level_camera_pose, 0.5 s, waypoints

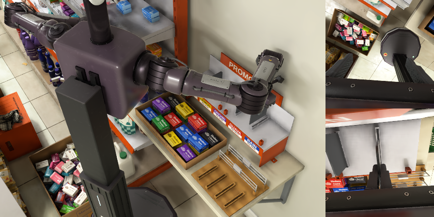R 361 1189 1118, 0 100 0, 57 0 -82, 3. L -386 1181 1374, 0 100 0, 86 0 -52, 110. Base. Camera 2240, -4 72 70, 100 5 0
R590797529500600500557500418003 L404795594500600500586500448110 B500500500

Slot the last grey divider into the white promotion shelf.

R595804533500600500557500418000
